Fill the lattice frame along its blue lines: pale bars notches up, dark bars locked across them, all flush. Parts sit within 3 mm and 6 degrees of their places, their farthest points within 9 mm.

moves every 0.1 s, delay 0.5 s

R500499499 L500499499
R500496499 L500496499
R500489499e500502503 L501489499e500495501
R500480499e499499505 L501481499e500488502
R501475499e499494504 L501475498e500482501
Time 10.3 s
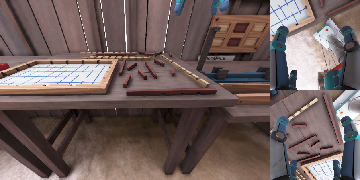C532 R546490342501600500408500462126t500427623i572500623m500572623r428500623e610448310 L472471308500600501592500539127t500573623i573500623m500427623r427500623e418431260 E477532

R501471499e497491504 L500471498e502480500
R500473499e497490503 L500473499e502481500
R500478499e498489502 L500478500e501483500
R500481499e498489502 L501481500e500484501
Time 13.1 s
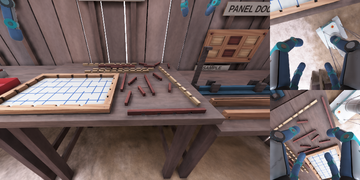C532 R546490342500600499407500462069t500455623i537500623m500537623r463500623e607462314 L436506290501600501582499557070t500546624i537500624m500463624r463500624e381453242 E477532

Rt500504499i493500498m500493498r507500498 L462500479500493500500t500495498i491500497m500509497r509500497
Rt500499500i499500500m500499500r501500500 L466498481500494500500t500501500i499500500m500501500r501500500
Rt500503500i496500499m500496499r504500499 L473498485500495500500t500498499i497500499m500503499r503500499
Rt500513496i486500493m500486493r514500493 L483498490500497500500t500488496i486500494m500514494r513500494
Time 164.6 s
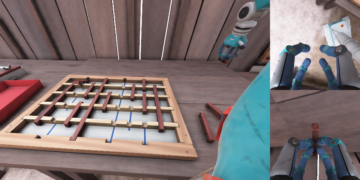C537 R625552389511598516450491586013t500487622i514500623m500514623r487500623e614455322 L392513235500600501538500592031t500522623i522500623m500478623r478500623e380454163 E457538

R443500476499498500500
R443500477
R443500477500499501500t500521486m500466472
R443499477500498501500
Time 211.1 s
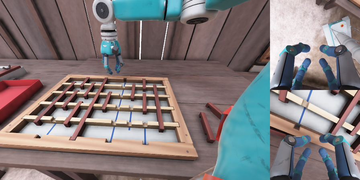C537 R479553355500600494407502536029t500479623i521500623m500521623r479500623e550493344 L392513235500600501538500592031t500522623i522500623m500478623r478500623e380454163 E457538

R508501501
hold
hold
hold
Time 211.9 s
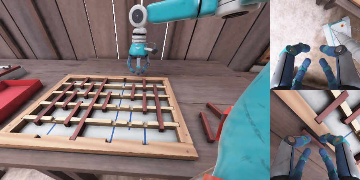C537 R504557361499599489400500502029t500479623i521500623m500521623r479500623e573490344 L392512235500600501538500592031t500522623i522500623m500478623r478500623e380454163 E457538

Rt500462496i557500482m500539496r443500483
Rt500478495i533500483
Ri514500490r485500490
Ri507500495r494500495
Ri504500497r497500497
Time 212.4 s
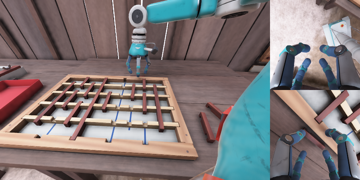C537 R504557361500599489400500502086t500449628i561500627m500549628r439500627e573490344 L392512235500600501538500592031t500522623i522500623m500478623r478500623e380454163 E457538

R501497500t500509500m500492500
R501494500500499500500t500512500m500488500
R500495500t500511500m500489500
R500501500t500508499m500490499
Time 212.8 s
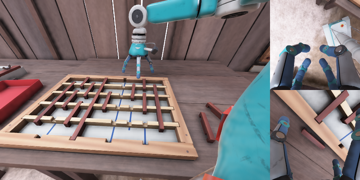C537 R504557361500599489400500502126t500428623i593500611m500572623r406500611e573490344 L392512235500600501538500592031t500522623i522500623m500478623r478500623e380454163 E457538

R500506500t500506500m500490500
R501508500t500505500m500496500
R501509500t500506500m500495500
R500509499t500499500m500494500
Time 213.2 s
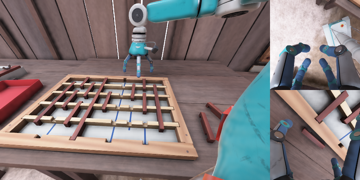C537 R504556361500599489400500501113t500437624i597500608m500563624r407500611e573490344 L392512235500600501538500592031t500522623i522500623m500478623r478500623e380454163 E457538

R500508499t500508501i498500502m500479499r499500499
R500507499t500502500i499500500m500499500r497500497
R501506500t500506500m500495500r497500497
R501505500t500499499i501500499m500509500
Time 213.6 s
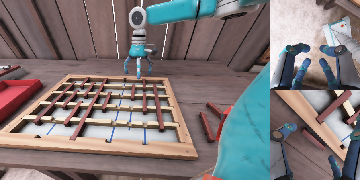C537 R504559361500599489400500501096t500445623i597500608m500554623r407500611e572491344 L392512235500600501538500592031t500522623i522500623m500478623r478500623e380454163 E457538

R500503500i503500497
Ri503500497
Ri503500497
hold
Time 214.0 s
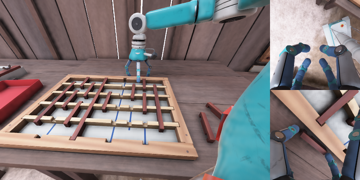C537 R504563361500599489400500501082t500450624i594500611m500545623r407500612e571493343 L392512235500600501538500592031t500522623i522500623m500478623r478500623e380454163 E457538

hold
hold
Rt500505500i503500497m500496500
R501499499m500495500
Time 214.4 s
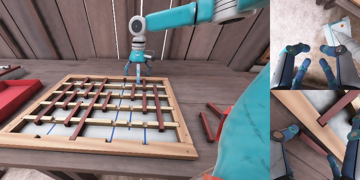C537 R504564361500599489400500501089t500449623i593500611m500551623r407500612e571494343 L392512235500600501538500592031t500522623i522500623m500478623r478500623e380454163 E457538

Rt500505500
Ri503500497m500495500
Rt500502500m500495500
Rt500504500m500495500
Rt500505500m500495500
Rt500501500m500499500
Rt500503500i503500498m500493499r497500497
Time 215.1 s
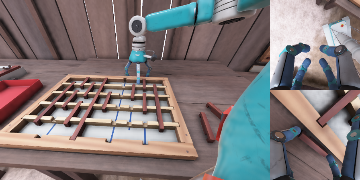C537 R504564361500599489400500501080t500454623i593500611m500547623r407500612e571494343 L392512235500600501538500592031t500522623i522500623m500478623r478500623e380454163 E457538

Rt500507499i501500500m500487498r499500500
Rt500510498i497500502m500484497r503500502
Ri494500505m500486498r505500503
Rt500511498i494500505m500485497r505500504
Ri496500503r506500504
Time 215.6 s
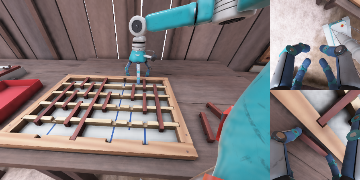C537 R504564361500599489400500501074t500456623i593500611m500543623r408500612e571494343 L392512235500600501538500592031t500522623i522500623m500478623r478500623e380454163 E457538

Rr506500504
R500498500
R500495500r505500503
R500493502
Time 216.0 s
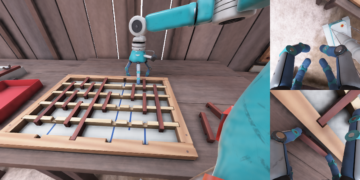C537 R504564361500599489400500501072t500457623i588500615m500542623r411500614e571494343 L392512235500600501538500592031t500522623i522500623m500478623r478500623e380454163 E457538

R498492507i499500501r504500502
R497493512
R495497514
R496502514r502500501
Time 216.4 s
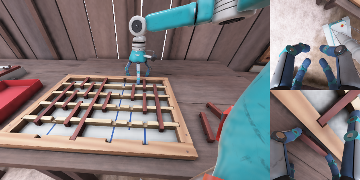C537 R504564361500599489400500501072t500457623i586500617m500542623r417500619e571494343 L392512235500600501538500592031t500522623i522500623m500478623r478500623e380454163 E457538

R498505509
R499505504
hold
hold
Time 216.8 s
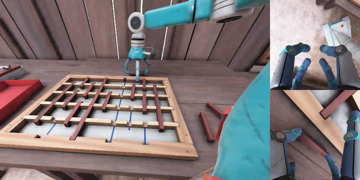C537 R503562366500599489400500501072t500457623i584500618m500542623r421500621e569493343 L392512235500600501538500592031t500522623i522500623m500478623r478500623e380454163 E457538

hold
Rt500505499m500492499
Rt500499500m500499500
Rt500499500m500502500
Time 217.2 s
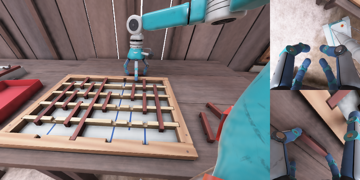C537 R502564368500599489400500501072t500457623i584500618m500542623r422500621e566494343 L392512235500600501538500592031t500522623i522500623m500478623r478500623e380454163 E457538

Rt500498500m500503500
Rt500497500m500504500
Rt500493500i503500498m500508500r495500497
Rt500495500i506500496r489500493
Rr489500493
Ri504500497r489500493
Ri504500497r492500494
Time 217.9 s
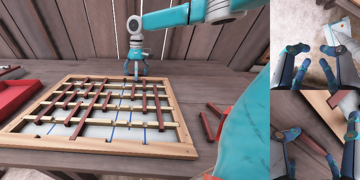C537 R502564368500599489400500501076t500455623i584500618m500544623r423500621e566494343 L392512235500600501538500592031t500522623i522500623m500478623r478500623e380454163 E457538

Rr493500494
Ri503500497r495500496
Ri503500497
Ri503500497
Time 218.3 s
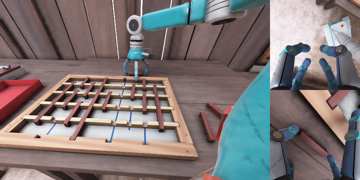C537 R502564368500599489400500501088t500449623i588500615m500551623r415500616e566494343 L392512235500600501538500592031t500522623i522500623m500478623r478500623e380454163 E457538

hold
R500497499
R500493499
R500488500
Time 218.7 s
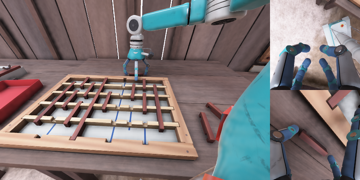C537 R502564368500599489400500501089t500449623i591500613m500551623r406500610e566494343 L392512235500600501538500592031t500522623i522500623m500478623r478500623e380454163 E457538

R501483500
R501480499
R501479499
R500483500
R500491499
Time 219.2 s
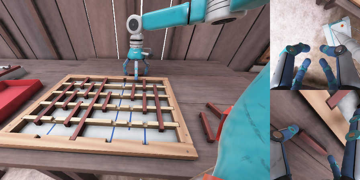C537 R502563368500599489400500501089t500449623i590500613m500551623r404500609e566494343 L392512235500600501538500592031t500522623i522500623m500478623r478500623e380454163 E457538

hold
hold
hold
Rt500498501i503500498m500501501r501500501
